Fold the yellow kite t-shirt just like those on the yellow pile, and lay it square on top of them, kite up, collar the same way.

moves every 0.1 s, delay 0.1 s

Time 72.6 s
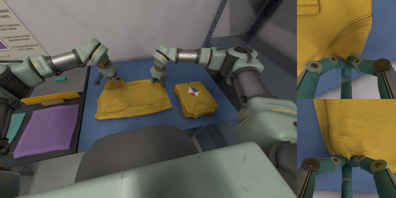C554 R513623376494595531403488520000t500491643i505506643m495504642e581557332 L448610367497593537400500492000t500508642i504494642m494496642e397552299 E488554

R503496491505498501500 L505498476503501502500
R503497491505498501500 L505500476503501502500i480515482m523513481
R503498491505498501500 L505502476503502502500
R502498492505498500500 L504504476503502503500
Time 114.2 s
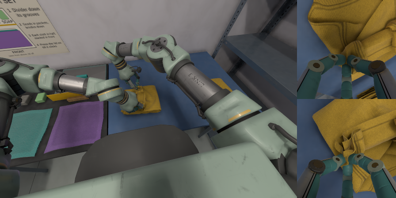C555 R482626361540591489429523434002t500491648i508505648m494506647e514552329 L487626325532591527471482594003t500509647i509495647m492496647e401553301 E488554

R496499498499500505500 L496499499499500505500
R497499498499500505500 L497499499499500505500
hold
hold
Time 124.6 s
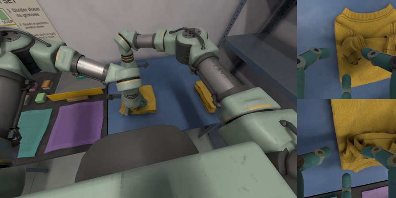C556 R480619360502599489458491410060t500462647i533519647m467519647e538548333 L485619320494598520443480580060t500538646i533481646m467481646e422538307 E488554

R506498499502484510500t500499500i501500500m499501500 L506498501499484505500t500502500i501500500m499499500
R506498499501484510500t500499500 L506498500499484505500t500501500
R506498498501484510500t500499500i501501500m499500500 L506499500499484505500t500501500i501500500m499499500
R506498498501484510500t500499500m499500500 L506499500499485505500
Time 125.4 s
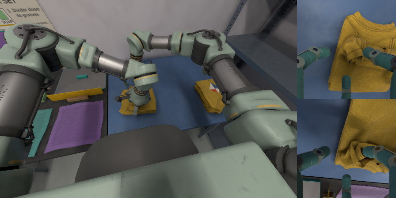C556 R482619360485598489492488401065t500460647i534520647m465520647e554551335 L488619321478597513423475559064t500540646i534480646m466480646e435538310 E488554

R506498497501486509500t500499500i501501500 L506498500499486505500t500501500i501499500m499499500
R506498497501486509500 L506499500499487505500
R506497497501487508500t500499500i501501500m499500500 L506499500499487504500
R506497498501488508500 L506499501499488504500
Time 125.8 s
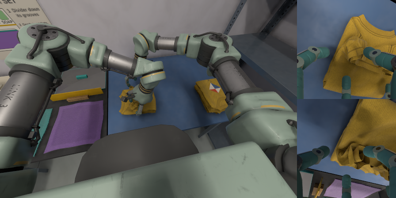C556 R484619359476596487512489401066t500459647i535521646m465521647e560553335 L490618321470595507416471545066t500541646i535479646m464479646e441538311 E488554

R505498498501489507500i501500500 L505499501499489503500
R502502498501492505500 L503501500499493503500
R499505498 L499505499
R497508498 L497508499
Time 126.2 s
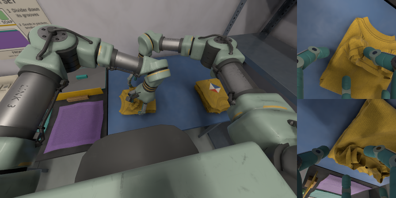C556 R486619359471594484523491403067t500458647i536521646m464521646e564555334 L492619321467594502412468536066t500541646i536479646m464479646e446539311 E488554

R496510498 L496510498
R496511498 L496511499
R496512498 L496512498
R497511498 L496511499
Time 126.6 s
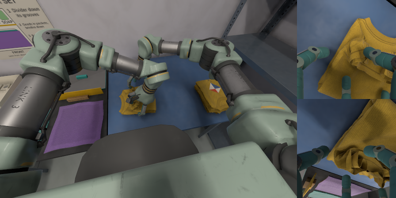C556 R485622359470594484524491403067t500458647i536521646m464521646e563557334 L491622321466594501412468535066t500541646i536479646m464479646e446541311 E488554

R496509498 L496510498
R493506498 L493506498
R490503497 L490503497
R487501496 L486501497
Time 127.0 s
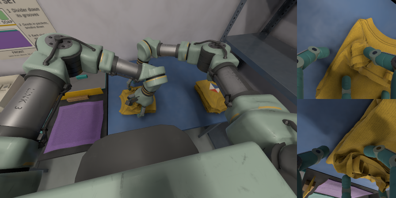C556 R484625359470594484524491403067t500458647i536521646m464521646e562559334 L490625321466594501412467535066t500541646i536479646m464479646e445544312 E488554

R485499495 L485500496
R484499496 L484499496
R484499496 L484499496
R484499496 L484499497
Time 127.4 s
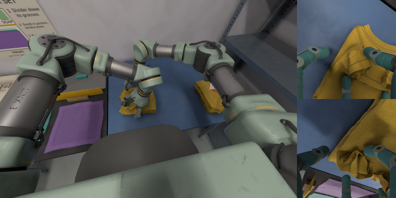C556 R479626358470594484524491403067t500458647i536521646m464521646e558559334 L485626320466594501412468535066t500541646i536479646m464479646e441544311 E488554

R484499496 L484499496
R484499496 L484499496
R484499496 L484499496
R485499496 L484499496
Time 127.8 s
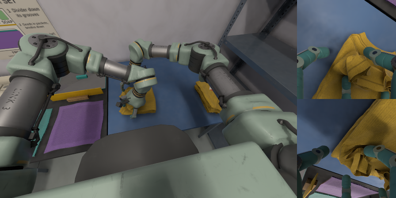C556 R474626357470594484524491403067t500458647i536521646m464521646e554560334 L480626319466594501412468535066t500541646i536479646m464479646e436543311 E488554

R485499496 L484499497
R485499496 L484499496
R485499496 L485499497
R485498496 L485499496
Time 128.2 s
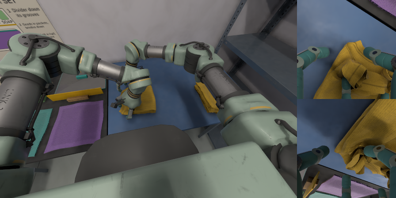C556 R469626356470594484524491403068t500458647i536521646m464521646e549560334 L475626319466594501412468535066t500541646i536479646m464479646e432543310 E488554

R486498496 L486499497
R485499496 L485499497
R485499496 L485500497
R485500496 L484500496
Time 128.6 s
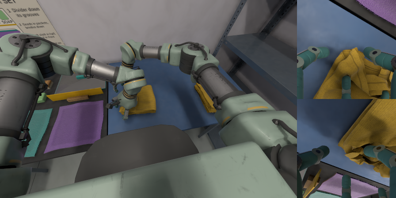C556 R464626355470594484524491403068t500458647i536521646m464521646e545560333 L470626318466594502412468535066t500541646i536479646m464479646e427542309 E488554

R485500495 L485500496
R485500496 L485500496
R485500496 L485500497
R485500496 L485500497
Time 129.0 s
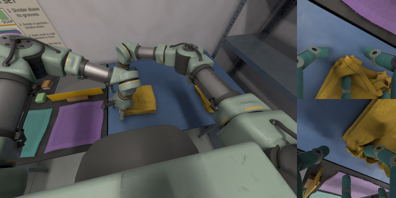C556 R459627354470594484524491403068t500458647i536521646m464521646e540561333 L465627317466594501412468535066t500541646i536479646m464479646e423542307 E488554

R485500496 L485500497
R485500495 L485500496
R485500496 L485500497
R485500496 L485500497
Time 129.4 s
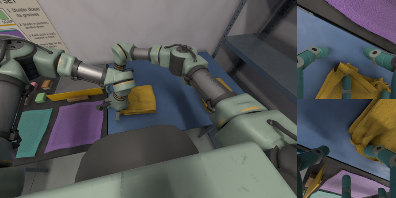C556 R454627353470594484524491403068t500458647i536521646m464521646e535561332 L460627316466594501412468535066t500541646i536479646m464479646e419542306 E488554

R486499496 L485499497
R488494496 L487495497
R491488496 L490489497
R492482497 L492483497
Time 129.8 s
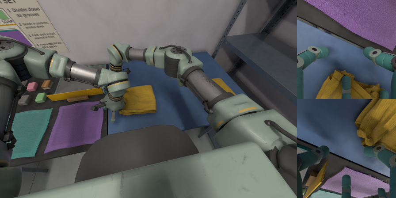C555 R448628355470594484525491403068t500458647i536521646m464521646e528562333 L454628318466594501412468535066t500541646i536479646m464479646e412542307 E488554

R493480497 L493480497
R493480497 L493479497
R494482497 L493482497
R496486497 L495487498
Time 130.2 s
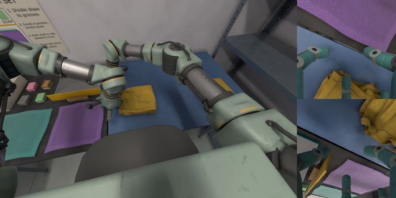C555 R445622355470594484525492403068t500458647i536521646m464521646e526559333 L451622318466594501412468535066t500541646i536479646m464479646e409538305 E488554

L498492498
L500496499
R501498499
hold
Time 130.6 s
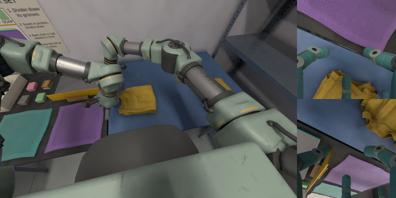C555 R444620355470594484525492403068t500458647i536521646m464521646e525557333 L450620317466594501412468535066t500541646i536479646m464479646e408536303 E488554

hold
R505499499500501500500m501500500 L505499500501499500500
R510499500500502500500t500501500i499500500 L509499501501498499500i500501500m500501500
R515499501499503499500t500504499i495497499m505497499 L515499502501497499500t500496499i495503499m505503499
R519498502499504499500t500501500i499500500m501500500 L519498503501496499500t500500501i500501500m500500501
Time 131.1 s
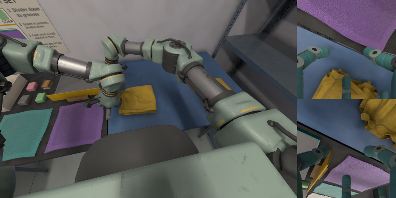C555 R445620355470594484523491403066t500459647i536521646m465520646e526557333 L451620318466594501411468534066t500541646i535479646m464479646e408536304 E488554

R523498502499505498500t500504499i496497499m505497499 L523498503502495499500t500497500i496503500m504502500
R526498503499506498500t500500501i500499500m501500500 L525499504502494499500t500500501i500500501m500500501
R529499503499507498500i501500501m499501501 L528499504502494499500i501499500e524503510
R532499503499508498500i501501501m498501501 L531499505502494499500i501499500
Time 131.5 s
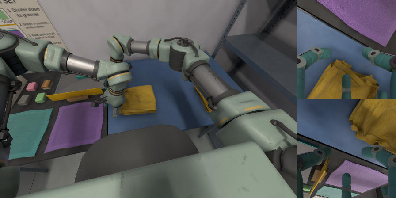C555 R451620356471595485519490402059t500462646i533519646m468518646e532556335 L457619319467594501410468529060t500539647i533482646m467481647e413537306 E488554

R534498503499508498500 L533499505502493498500
R536498504499509498500t500501500i499500500 L535499506503493498500t500499499
R537498504498509498500 L536499506503492498500
R538499504498509498500t500502500m501499500 L537498506503492498500t500499500i499500500m502501500
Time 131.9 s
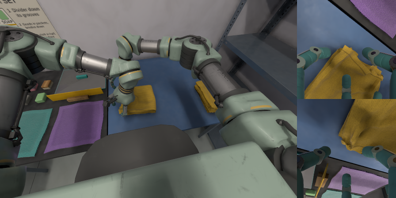C556 R465619355472595487508489401062t500461647i534519647m467519647e544555334 L471619319469595501407469521062t500539646i534481646m466481647e423537307 E488554

R539499505498509497500t500501500 L538499506502492498500m501501499
R539499505499509497500t500502500i499499500 L539498507503492498500
R539498505499510497500t500501500 L539499507503492498500t500496499i495503499m505503499
R539498504498510497500t500502500m501499500 L539499506503491498500t500499500i500501500m500500501
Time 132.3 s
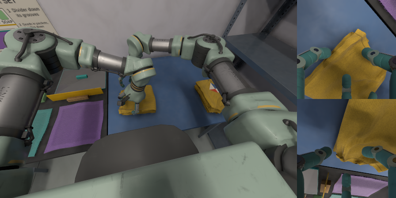C556 R477619357473596488497487401059t500463647i533519647m467519647e555554335 L483619321470596501405470512059t500538647i533481646m468482646e433540310 E488554

R539498504498510497500t500500499i499499500m501500500 L538499506503491498500t500496499i496503499m504502499
R538499504498509497500i499499500m501500500 L538499506503492498500t500499500i499500500m501500500
R537500504499509497500m501500500 L536499506503492498500t500500501i500500501m499499500
R535500504499508498500i499500500m501499500 L535499506503493498500t500501501m499499501
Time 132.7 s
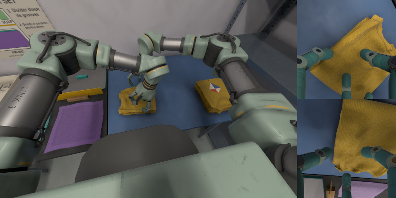C556 R490619359475596489486485402058t500463646i532518647m468519647e566553334 L495619324472596501404472502053t500535646i530483646m471483646e444542311 E488554

R533501504499508498500t500504500i495497499m505497499 L533501505502493498500
R531503504499508498500t500502501i498499500m501499500 L531504505502493498500t500499500i499500500
R528506503499507498500t500503500i495497499m505497499 L528506504502493499500
R526508503499507498500t500500501i499500500m501500500 L525508504502494499500t500498499i498501499m502501499
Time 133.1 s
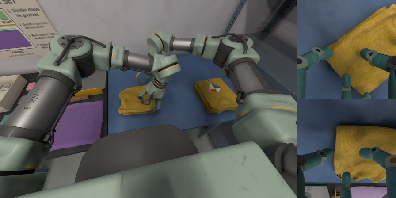C556 R499619360475596490478484404052t500466646i529517646m471517646e575553333 L505619326473596501404474494055t500535647i531482647m469482647e454544312 E488554

R522510502499506498500i501501500m499501500 L522509504502495499500t500499500i499501500m501501500
R519510502499505498500m498501501 L519511503502496499500t500499500i499501500m501501500
R515511501t500500499 L514512502502497499500
R511511501500503499500t500501499i500500501m500499500 L510512501501498499500t500499500m501501500
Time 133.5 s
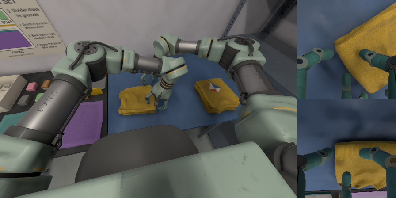C556 R507623362477597490471484406052t500466647i529517646m471517647e580554331 L513623328474597501404475487052t500534647i529483647m471483647e461547311 E488554

R506511500m501500500 L505511500
R502511499m501499500 L502511499i499501500
R500510498t500504499i495497498m506497498 L500509499
R500508498t500502501i499499500m501499500 L500508499t500499500m501500500
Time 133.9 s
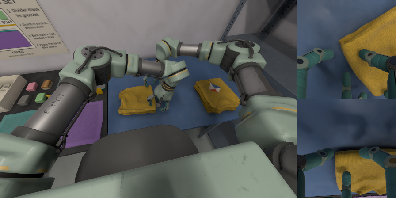C556 R510627362477597491468484406051t500467646i529517647m472516647e582556331 L515627328475597502404475486050t500533647i529484647m471484647e464551311 E488554

R499506499t500502500i495497499m504498499 L500506499i499500500
Rt500499501i501501501m498501501 L500504498
Rt500499500i501501500
R499500498 L499500499
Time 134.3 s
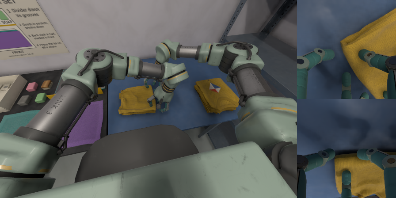C556 R510629362477597491468484407046t500469647i526515647m474515646e581558331 L515629328475597502404475486048t500532647i528484647m472484647e464553311 E488554

hold
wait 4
R499498499 L498498498
R498498499 L497498498
hold
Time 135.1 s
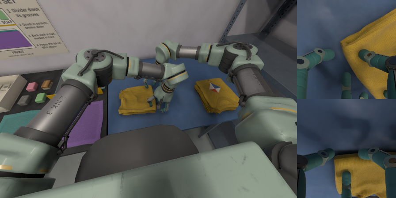C556 R510630362477597491468484406048t500468647i527516646m472516647e581558331 L515630328475597502404475486048t500532647i528484647m472484647e464553311 E488554

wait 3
R499499499 L499499499
R499500499 L500501499
R499502499 L500502499
R499503498 L500503499
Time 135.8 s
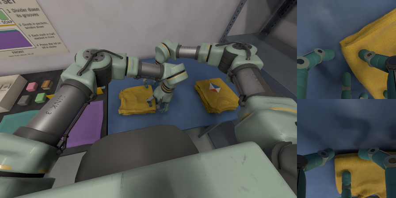C556 R509630362477597491468484406048t500468647i527516646m472516647e581558331 L515630328475597502404475486048t500532647i528484647m472484647e464553311 E488554

R500503498 L500503499
R500503498 L500503499
R500503498 L499502499
R499504498 L499502499
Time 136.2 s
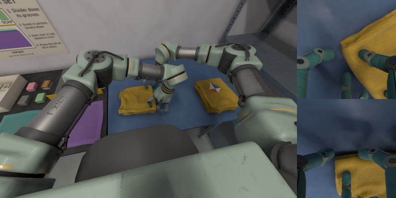C556 R509631362477597491468484406048t500468647i527516646m472516647e581559331 L515631328475597502404475486048t500532647i528484647m472484647e464554311 E488554

R499504499 L498502499
R498503499 L498503499
R498503499 L498503499
R498503498 L498503499
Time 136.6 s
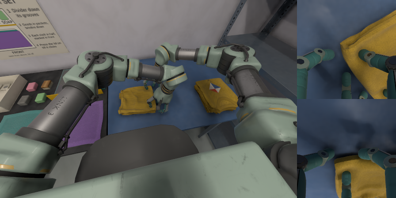C556 R509633362477597491468484407048t500468647i527516646m472516647e581560331 L515632328475597502404475486048t500532647i528484647m472484647e464555311 E488554

R498503498 L498502499
R498503498 L498502499
L498503499
R499503498
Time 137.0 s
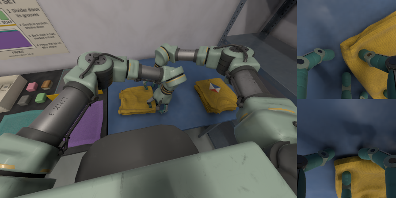C556 R509634362477597491468484406048t500468646i527516646m472516647e580561331 L514633328475597502404475486048t500532647i527484646m472484647e464555311 E488554

L498502500
L498501500i501500501
hold
Li502499502
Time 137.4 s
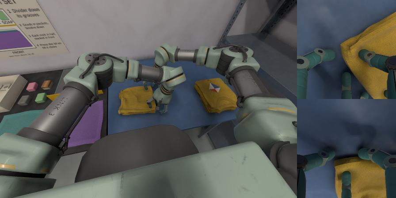C554 R506634363477597492469485406047t500469646i527516646m472516647e577561333 L512634329475597501404476485047t500532647i527485646m472484647e461556311 E488554

Rm500500499
Rt500498501
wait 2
Li503498502
Rt500498502m499500501
Rt500497502
hold
Rt500501501i498499500m502499500 Lt500497500i500500501m502501500
Rt500505500i496498500m504498500 Lt500495500i496502500m504503500
R499502497t500506500i496498500m504498500 Lt500495500m504503500
R499502497t500506500i496498500m504497500 Lt500495500i496502500m504503500
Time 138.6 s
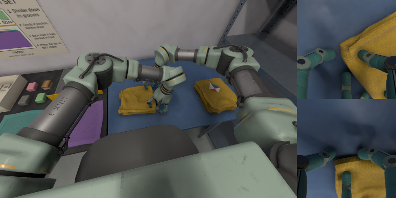C554 R506634363477597492469485406044t500471647i526515646m473516647e577561333 L512634329475597501404476485044t500530647i526485646m474485647e461556311 E488554

Rt500505500i496497500m504497500 Lt500495500i496502500m504502500
Rt500505500i496497500m504497500 Lt500495500m504502500
Rt500505500i496497500m505497500 Lt500495500i497501501m504502500
R500500498499500500500t500504500i496498500m505497500 Lt500494500i497501501m504503500
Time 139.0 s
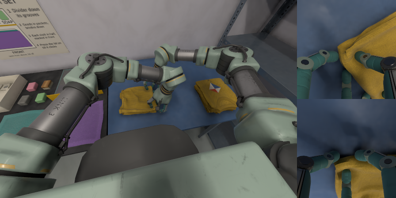C556 R509634362477597492469485406034t500478646i522513647m477513647e580561331 L514634328475597501404475486034t500525647i521488646m478487647e464556311 E488554

Rt500504500i496498500m505497499 L499501499t500494500i497501501m505503500
R500501498t500504500i496498500m506497499 Lt500494499i496502500m505503500
R500502499t500505500i495498500 Lt500493499i496502500m505503500
R500502499t500505500i495497500m505497500 Li496502500m505503499
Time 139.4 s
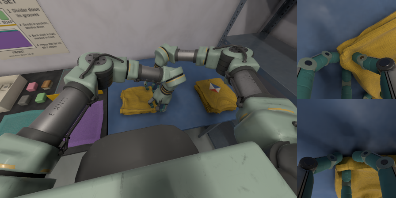C556 R509634362477597491469484406024t500484646i517510647m480511647e580561331 L514634328475597501404475486023t500519647i517490646m483490647e464556311 E488554

R500502499t500505500i495497499m501499499 Lt500499499i496502500m506503499
Rt500505500i495497499 Lt500500499i496502500m506503499
R500503498t500505500i495497500 L500502499i495503500m506503499
Rt500505500i495498500 L499502499i495503500m506503500
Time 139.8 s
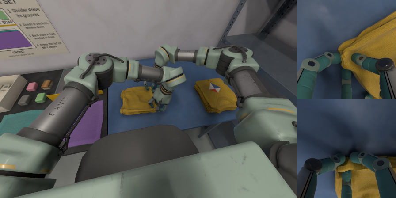C554 R506634363477597490470484406017t500489647i514508647m481511647e578561332 L512634329475597501404475485018t500518647i515492647m486492647e462556311 E488554

R499502498t500505500i494497500m501499500 Li495503500m506504500
Rt500506499i494497499 Lt500499500i494503500m506504499
Rt500507499i498499499 Li494503499m507505498
Rt500506497i493495496m506496498 L498501499i493503499m508505498
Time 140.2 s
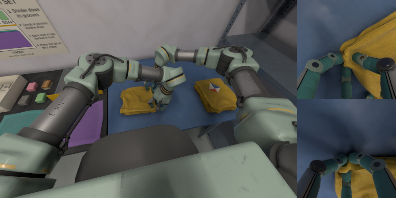C554 R506634363477597491470484406013t500493648i511506648m479512647e577561333 L512634329475597502404475485013t500520647i511494648m490494648e461556311 E488554

Rt500515491i480488487m520489490 Lt500495498i493503497m507504496
Rt500524484i469481476m530482481 L498502499t500484493i480510488m520511487
Rt500527480i466478470m531481477 Lt500474487i470516476m531517475
Rt500526481m528484480 L499501499t500472484i466518470m535519469
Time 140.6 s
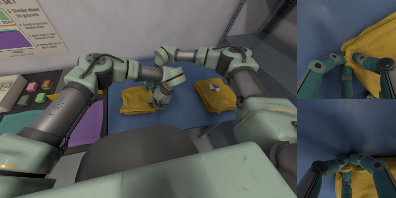C554 R505635363477597490470483406006t500496647i509508647m486509645e577562332 L512634329475597501404475485008t500518647i509497648m492497648e461556311 E488554

Ri467478471m527484480
R501502499
hold
R500503499 L500502498
hold
R500502499
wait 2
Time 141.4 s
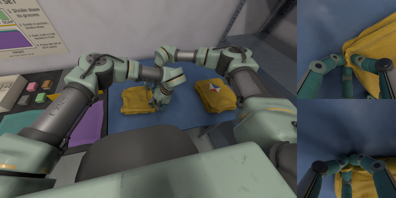C554 R506635363477597490470483406005t500497646i508509647m486508644e577562332 L512634329474597501404475485005t500516646i508497647m493498648e462556311 E488554

hold
R500500499500500499500 L499499498500500499500
R499497499 L499496498
R499494499500500498500 L498493498500500498500
R498491499 L498490498
R498488499501500497500 L498487498501500498500
